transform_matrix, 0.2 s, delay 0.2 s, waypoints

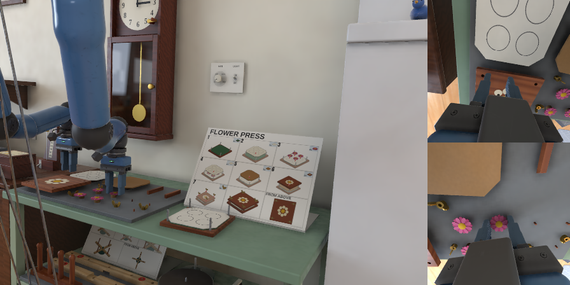R 465 40 775, 0 0 -100, 19 -98 0, 37. L 495 318 813, 0 0 -100, -1 -100 0, 35. Base. Camera -423 -821 1105, 87 47 -12, 48 -88 5
right matrix: 0.981 0.194 0.002 0.465 0.194 -0.981 0.001 0.040 0.002 0.000 -1.000 0.775; gripper: 0.037
left matrix: 1.000 -0.007 -0.001 0.495 -0.007 -1.000 -0.003 0.318 -0.001 0.003 -1.000 0.813; gripper: 0.035
base: 0.000 0.000 0.000

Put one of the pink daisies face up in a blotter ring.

right matrix: 0.981 0.194 0.003 0.467 0.194 -0.981 0.002 0.036 0.003 -0.002 -1.000 0.790; gripper: 0.033
left matrix: 1.000 -0.002 0.000 0.495 -0.002 -1.000 -0.009 0.318 0.000 0.009 -1.000 0.813
